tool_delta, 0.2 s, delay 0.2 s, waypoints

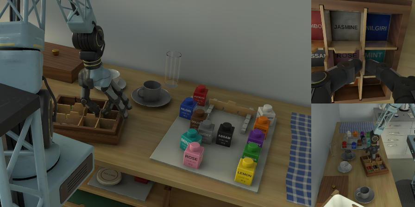R -145 781 1199, 15 99 -2, 98 -15 -11, 2, tips 0 -14 176, 30 98 176, 0 12 178, -30 94 176. Base. Camera 849, 4 53 85, 100 -7 0

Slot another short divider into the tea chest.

R502510472499501500505t500496500i500506497m500503500r500507497 B500500500
